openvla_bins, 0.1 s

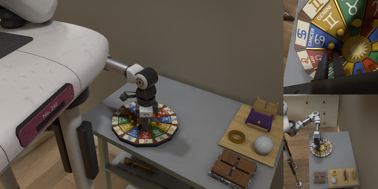R 14 128 1045, -1 82 57, -3 -57 82, 11. Base. Camera 1609, 1 -82 -57

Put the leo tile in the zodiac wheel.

128 128 128 128 128 128 64 128 128 128
